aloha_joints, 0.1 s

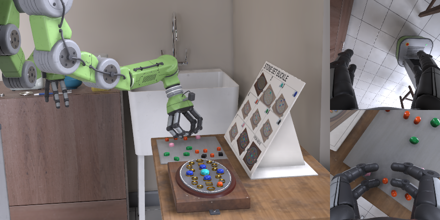R joints -19 8 46 38 117 116 -32, 561 -139 21, 9 -41 -91, -98 -21 0, 21, tips 18 -19 130, 18 19 130, -18 18 131, -18 -18 130. L joints 49 -37 64 87 62 -151 103, 277 427 86, 0 0 -100, 0 -100 0, 126, tips 18 74 147, 18 -74 147, -18 -74 147, -18 74 147. Torso joints 770. Base. Camera -367 -1688 541, 46 86 -23, 87 -48 -4
[0.862, -0.643, 1.112, 1.518, 1.089, -2.631, 1.798, 1.00, 0.018, 0.074, 0.147, 0.018, -0.074, 0.147, -0.018, -0.074, 0.147, -0.018, 0.074, 0.147, -0.338, 0.134, 0.799, 0.661, 2.037, 2.019, -0.565, 0.17, 0.018, -0.019, 0.130, 0.018, 0.019, 0.130, -0.018, 0.018, 0.131, -0.018, -0.018, 0.130, 0.770, 0.000, 0.000, 0.000]

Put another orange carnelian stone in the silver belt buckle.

[0.863, -0.643, 1.112, 1.519, 1.089, -2.631, 1.797, 1.00, 0.018, 0.074, 0.147, 0.018, -0.074, 0.147, -0.018, -0.074, 0.147, -0.018, 0.074, 0.147, -0.339, 0.144, 0.769, 0.660, 2.054, 1.989, -0.540, 0.17, 0.018, -0.019, 0.130, 0.018, 0.019, 0.130, -0.018, 0.019, 0.130, -0.018, -0.018, 0.131, 0.770, 0.000, 0.000, 0.000]
